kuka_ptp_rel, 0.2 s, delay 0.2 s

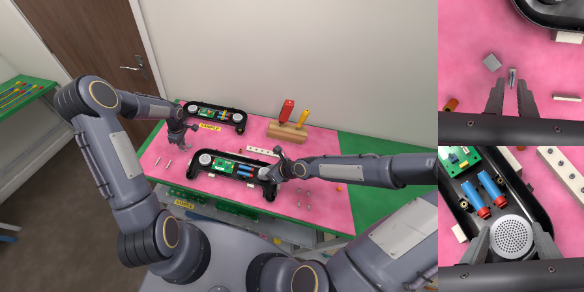R joints 13 39 20 121 -36 8 -28, 442 -73 59, 26 46 -85, 87 -50 0, 57. L joints 25 36 10 95 -35 48 -82, 477 345 57, 0 0 -100, -100 -2 0, 17. Torso joints 530. Base. Camera 45 22 716, 58 17 -80, 29 -96 0

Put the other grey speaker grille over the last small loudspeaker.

R: PTP_REL {A1 -0.45, A2 0.25, A3 -0.56, A4 -0.01, A5 -0.22, A6 -0.20, A7 0.25}
R: GRIP(46.1)
